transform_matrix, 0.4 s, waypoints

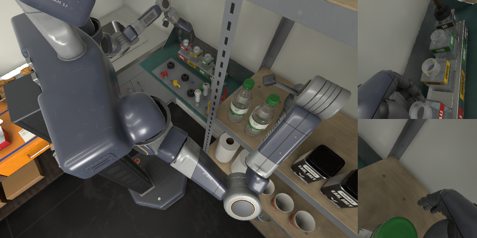R 493 -355 1230, 0 0 -100, 94 34 0, 96, tips 15 -12 123, 21 106 124, 4 106 125, -13 107 122, -28 104 102. L 583 335 1029, 1 0 -100, -73 68 -1, 28, tips 15 -23 124, 24 -65 125, 6 -67 125, -10 -43 56, -22 -42 51. Base. Camera 59 -432 1744, 23 43 -87, 82 -57 -7
right matrix: -0.337 0.942 -0.004 0.493 0.942 0.337 -0.001 -0.355 0.000 -0.005 -1.000 1.230; gripper: 0.096; thumb: 0.015 -0.012 0.123; index: 0.021 0.106 0.124; middle: 0.004 0.106 0.125; ring: -0.013 0.107 0.122; little: -0.028 0.104 0.102
left matrix: -0.682 -0.731 0.010 0.583 -0.731 0.682 -0.003 0.335 -0.005 -0.010 -1.000 1.029; gripper: 0.028; thumb: 0.015 -0.023 0.124; index: 0.024 -0.065 0.125; middle: 0.006 -0.067 0.125; ring: -0.010 -0.043 0.056; little: -0.022 -0.042 0.051
base: 0.000 0.000 0.000

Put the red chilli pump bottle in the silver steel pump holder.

right matrix: -0.335 0.942 -0.004 0.493 0.942 0.335 -0.001 -0.355 0.000 -0.004 -1.000 1.230
left matrix: -0.682 -0.731 0.010 0.582 -0.731 0.682 -0.003 0.334 -0.004 -0.010 -1.000 1.037; gripper: 0.036; thumb: 0.015 -0.019 0.125; index: 0.024 -0.070 0.126; middle: 0.006 -0.072 0.126; little: -0.021 -0.041 0.051
